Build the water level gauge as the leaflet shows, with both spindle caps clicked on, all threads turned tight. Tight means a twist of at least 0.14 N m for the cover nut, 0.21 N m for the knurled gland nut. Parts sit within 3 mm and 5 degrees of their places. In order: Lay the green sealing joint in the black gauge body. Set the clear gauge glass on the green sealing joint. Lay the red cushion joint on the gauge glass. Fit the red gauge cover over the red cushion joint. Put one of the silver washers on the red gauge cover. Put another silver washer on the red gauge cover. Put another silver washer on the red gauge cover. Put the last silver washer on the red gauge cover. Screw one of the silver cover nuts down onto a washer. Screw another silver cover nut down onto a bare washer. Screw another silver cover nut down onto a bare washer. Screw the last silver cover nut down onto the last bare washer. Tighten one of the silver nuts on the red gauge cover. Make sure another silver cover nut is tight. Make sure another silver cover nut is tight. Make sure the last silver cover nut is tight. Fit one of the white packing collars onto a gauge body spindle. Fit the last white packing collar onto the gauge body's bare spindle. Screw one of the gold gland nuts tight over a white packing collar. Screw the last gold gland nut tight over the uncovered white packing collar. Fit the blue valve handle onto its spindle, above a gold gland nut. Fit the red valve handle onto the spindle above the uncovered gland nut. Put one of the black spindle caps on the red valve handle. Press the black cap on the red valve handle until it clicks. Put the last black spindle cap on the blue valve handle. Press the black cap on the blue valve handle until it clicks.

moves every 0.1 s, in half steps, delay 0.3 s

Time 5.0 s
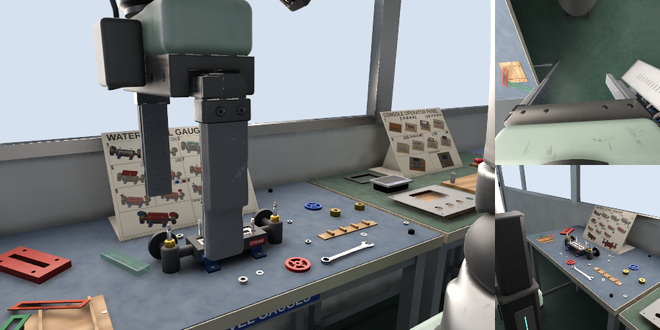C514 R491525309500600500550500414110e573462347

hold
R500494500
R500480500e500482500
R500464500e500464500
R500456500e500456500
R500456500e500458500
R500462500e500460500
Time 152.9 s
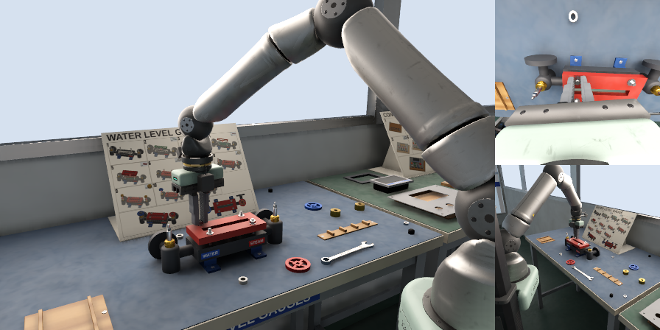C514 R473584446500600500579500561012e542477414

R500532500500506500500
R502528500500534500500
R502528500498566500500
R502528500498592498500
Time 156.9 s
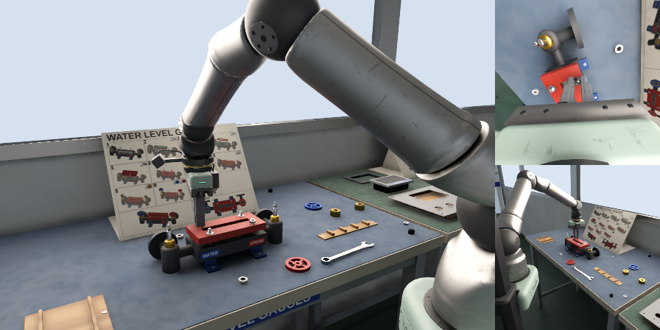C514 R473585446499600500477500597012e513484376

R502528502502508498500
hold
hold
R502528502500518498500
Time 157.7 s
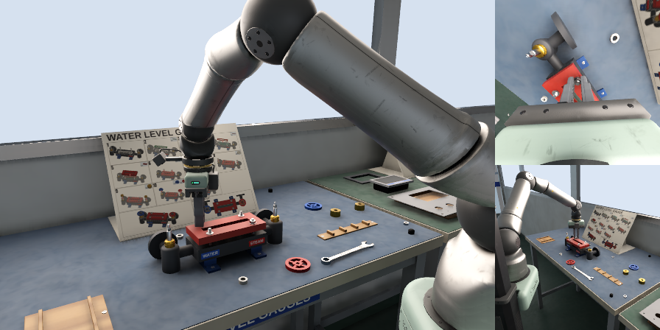C514 R473585446499600500500500600012e511485375

R500528502500542498500
R502528502500540498500e481526490
R502528500500540498500
R502528500500540498500
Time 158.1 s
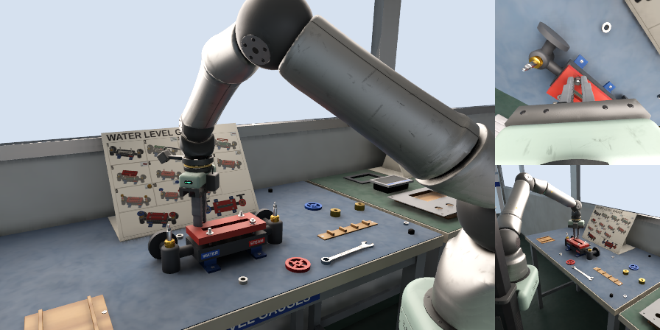C514 R473585446499600500528500596013e510487373

R500528500500540498500
R500528500500534498500
R502528500500526498500
R502528500500514498500
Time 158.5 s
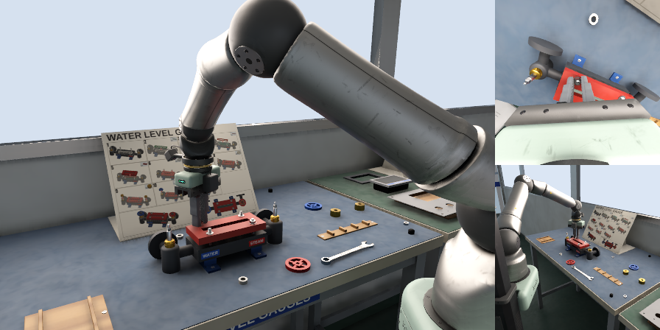C514 R473585446499600500554501584014e508489371

hold
hold
R502512500
R502498500500502498510
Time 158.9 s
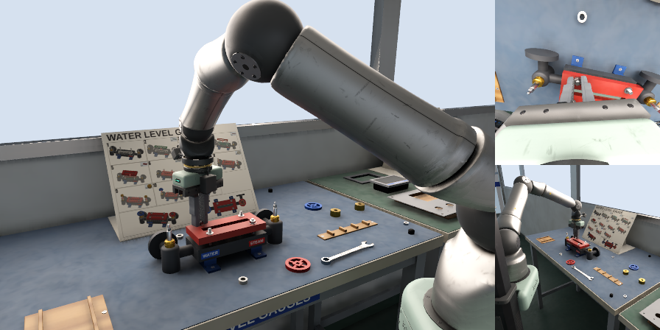C514 R473585446499600500569500573013e507491370

R502496500500500500508
R500498500500500500500
hold
R500500500
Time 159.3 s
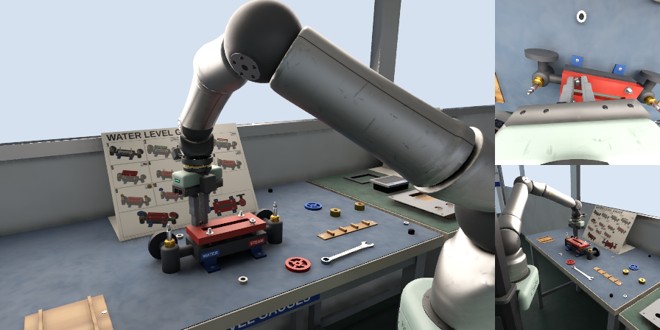C514 R473584446500600500569500572024e507490369

hold
hold
hold
Re507490507
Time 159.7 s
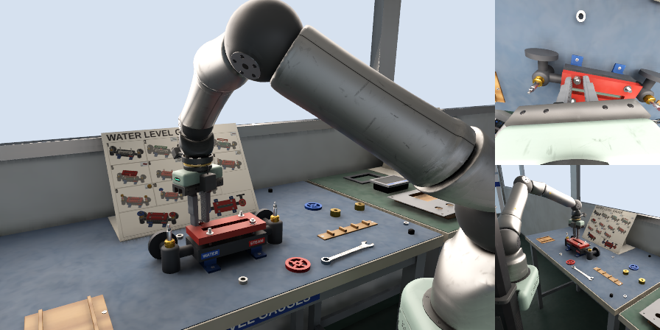C514 R473584446500600500569500572021e507490369

Re520474524
Re531464535
Re536464539
Re536468539
Re534472539
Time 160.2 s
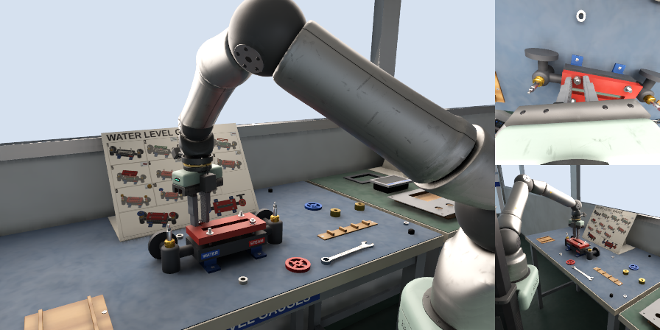C514 R473584446500600500569500572021e509487372

Re534476539
Re532480539
Re532482539
Re523488528
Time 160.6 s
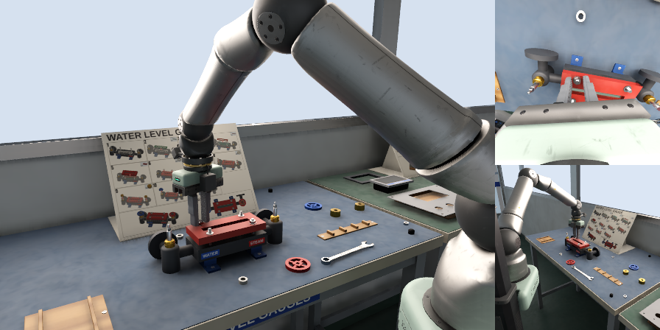C514 R473584446500600500569500572021e517480380

hold
hold
hold
hold
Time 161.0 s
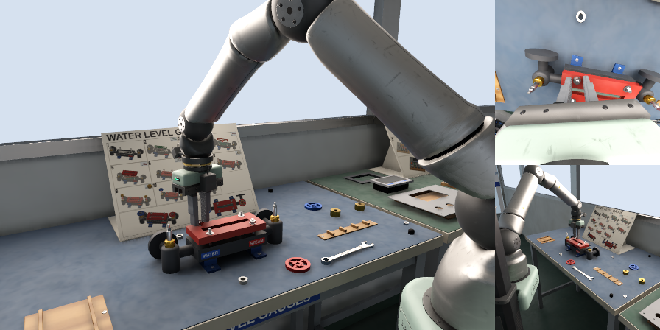C514 R473584446500600500569500572021e523476388

R504482504500498500500
R509464513500494500500e505490486
R527462534500484500500e501494490
R543472554500474500503e511496513
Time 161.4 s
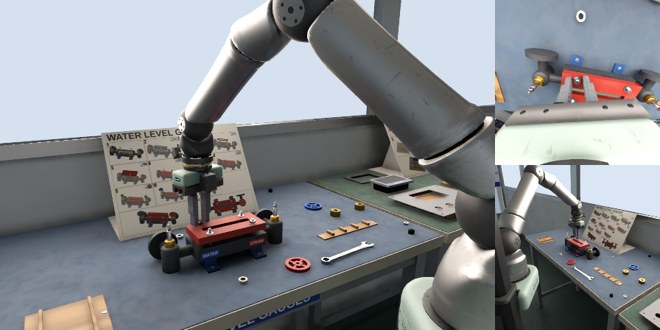C514 R474584446500600500569500572021e523476388

R561490577500466500500
R570506588500462500500
R570516590500460500500
R570520590500460500500
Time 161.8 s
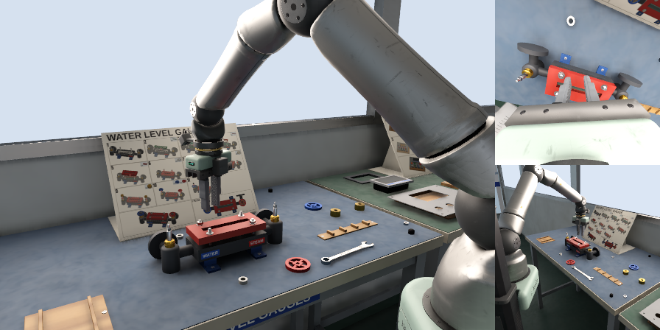C514 R481576455500600500558500582024e525475388

R572522588500460500500
R572522588500458500503
R572522590500458500500
R568524586500460500500
